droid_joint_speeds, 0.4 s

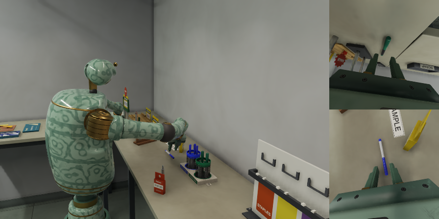R joints 84 -1 -92 55 117 -67 -22, 542 124 910, -1 50 -87, 100 2 0, 31. L joints 60 85 -82 58 67 -55 -80, 336 853 911, 6 70 -71, -100 9 0, 33. Torso joints 330. Base. Camera -71 -1351 1540, 34 91 -23, 94 -35 1

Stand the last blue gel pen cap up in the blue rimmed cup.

[-0.05, -0.02, 0.00, -0.06, -0.03, 0.03, -0.05, 0.72, -0.05, -0.06, -0.02, -0.06, -0.03, 0.07, 0.04, 0.70, 0.000, 0.000, 0.000, 0.000]
